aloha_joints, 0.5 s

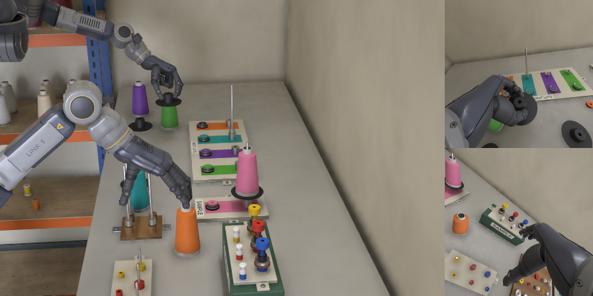R joints 74 65 -52 100 60 -92 7, 478 -404 1087, 0 0 -100, 100 -1 0, 96, tips 15 -12 123, 21 106 124, 4 106 125, -13 107 122, -28 104 102. L joints 86 95 -112 81 136 -32 -8, 502 440 993, 11 -47 -87, -97 -24 1, 25, tips 15 -26 124, 23 -65 125, 6 -67 125, -10 -42 56, -22 -42 51. Torso joints 621. Base. Camera 530 -1515 1693, 6 91 -41, 100 -8 -1
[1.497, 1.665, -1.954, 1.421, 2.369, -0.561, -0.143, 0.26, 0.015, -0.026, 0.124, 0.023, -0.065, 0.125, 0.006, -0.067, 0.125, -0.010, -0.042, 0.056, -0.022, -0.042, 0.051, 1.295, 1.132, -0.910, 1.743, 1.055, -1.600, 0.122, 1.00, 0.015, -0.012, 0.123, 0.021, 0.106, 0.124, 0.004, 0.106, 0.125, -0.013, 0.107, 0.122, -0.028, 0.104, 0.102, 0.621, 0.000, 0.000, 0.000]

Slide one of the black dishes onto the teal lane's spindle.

[1.225, 1.780, -1.876, 1.149, 2.332, -0.684, 0.083, 0.11, 0.017, -0.047, 0.118, 0.022, -0.055, 0.122, 0.006, -0.057, 0.121, -0.010, -0.043, 0.056, -0.022, -0.042, 0.051, 1.296, 1.132, -0.909, 1.744, 1.056, -1.601, 0.122, 1.00, 0.015, -0.012, 0.123, 0.021, 0.106, 0.124, 0.004, 0.106, 0.125, -0.013, 0.107, 0.122, -0.028, 0.104, 0.102, 0.621, 0.000, 0.000, 0.000]
